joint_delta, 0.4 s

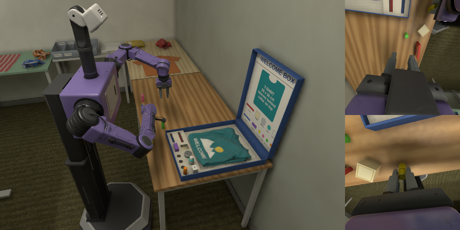R joints 47 -6 87 84 13 106 45, 286 149 56, 0 0 -100, 24 -97 0, 21. L joints 57 87 119 132 52 107 110, 372 321 261, 0 0 -100, -99 -16 0, 33. Torso joints 816. Base. Camera 428 -966 1056, 0 80 -59, 100 0 0

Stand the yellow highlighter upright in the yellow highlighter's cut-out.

R512501507518500523496497 B500500500
